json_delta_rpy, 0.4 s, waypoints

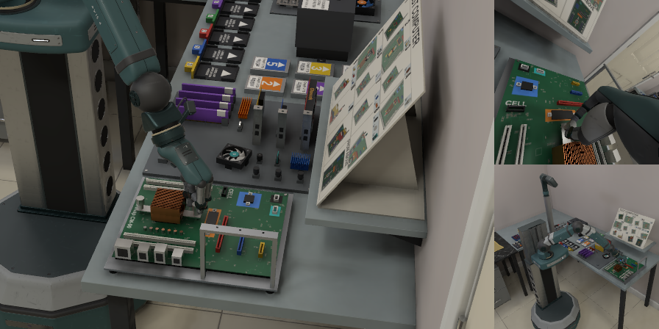R 495 533 57, 0 0 -100, 65 76 0, 5, tips 14 32 125, 16 59 126, 7 45 69. Base. Camera 1637 797 1040, -79 -11 -60, -16 99 2

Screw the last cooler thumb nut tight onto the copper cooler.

{"arm": {"position": {"x": -0.2, "y": 0.1, "z": 0.1}, "grip": 0.09, "thumb": {"thumb_x": -7.0, "thumb_y": -1.1, "thumb_z": -0.1}, "index": {"index_x": 8.3, "index_y": 1.5, "index_z": -0.3}, "middle": {"middle_x": 0.0, "middle_y": -0.1, "middle_z": -0.8}}}
